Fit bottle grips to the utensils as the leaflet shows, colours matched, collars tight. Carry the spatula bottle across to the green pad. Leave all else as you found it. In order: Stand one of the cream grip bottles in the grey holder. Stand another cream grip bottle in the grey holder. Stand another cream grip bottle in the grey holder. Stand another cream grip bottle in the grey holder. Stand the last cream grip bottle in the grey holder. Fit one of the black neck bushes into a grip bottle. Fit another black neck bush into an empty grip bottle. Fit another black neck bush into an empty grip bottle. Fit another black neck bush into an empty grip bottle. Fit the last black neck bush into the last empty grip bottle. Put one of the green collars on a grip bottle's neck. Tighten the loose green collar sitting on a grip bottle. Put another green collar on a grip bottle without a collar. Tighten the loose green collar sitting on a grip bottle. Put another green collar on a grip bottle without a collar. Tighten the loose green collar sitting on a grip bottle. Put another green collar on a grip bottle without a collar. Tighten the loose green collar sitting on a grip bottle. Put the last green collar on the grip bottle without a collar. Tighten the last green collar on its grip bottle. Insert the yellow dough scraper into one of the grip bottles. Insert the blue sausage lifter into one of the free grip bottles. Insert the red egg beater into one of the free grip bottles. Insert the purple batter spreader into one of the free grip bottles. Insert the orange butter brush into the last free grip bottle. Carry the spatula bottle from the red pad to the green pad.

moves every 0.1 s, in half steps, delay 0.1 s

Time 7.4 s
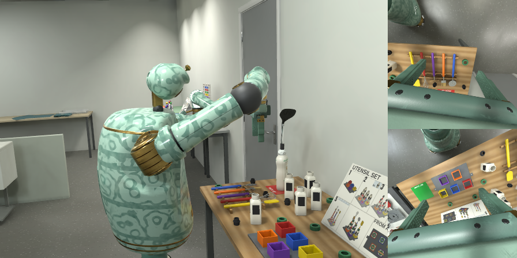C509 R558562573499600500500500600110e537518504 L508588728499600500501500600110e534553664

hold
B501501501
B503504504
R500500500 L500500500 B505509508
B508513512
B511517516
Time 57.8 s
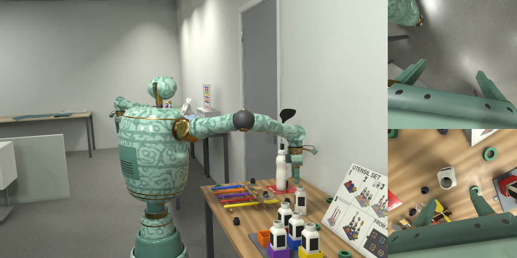C509 R618631649499600500486500401074e556551626 L373601868500600500437500577110e436563838

R520518503
hold
hold
R500500500
R500500500500502500500
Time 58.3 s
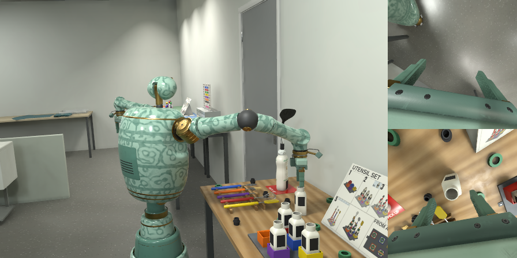C509 R622635650500600500486500401074e558552628 L373601868500600500437500577110e436563838

hold
R499498498500500500500
R499504498
R500524500
R500546500
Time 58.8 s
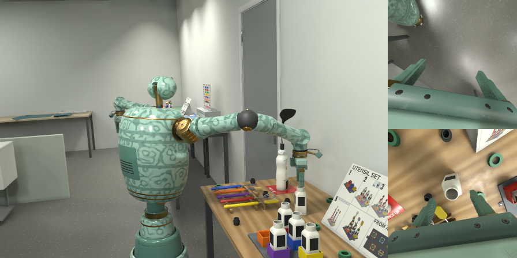C509 R622637650500600500486500401074e559553629 L373601868500600500437500577110e436563838

R502564499
R502572499
R502566499
R500552500
R500532500
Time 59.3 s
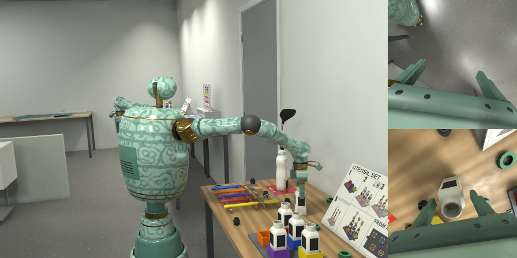C509 R622652650500600500486500401074e563560634 L373601868500600499437500577110e436563838

R500516500502500499460
R500502500500500500460
R500498500500500500460
R500496500500500500460
R499498498500500500490
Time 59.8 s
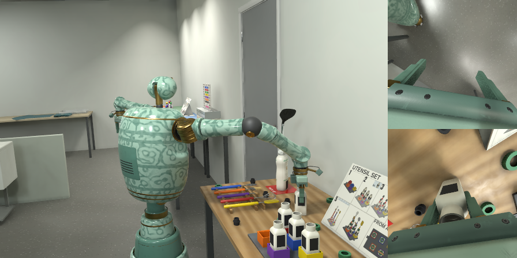C509 R622655650500600500486500401049e563561635 L373601868500600500437500577110e436563838

R499498498500500500490
R498500501500500500490
hold
R500498500
hold
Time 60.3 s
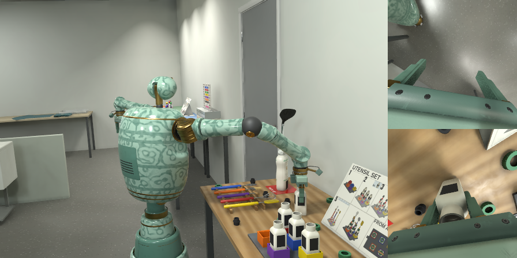C509 R622655650500600500486500401049e563560635 L373601868500600500437500577110e436563838

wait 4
R497498499
hold
hold
R499496498
R497478499
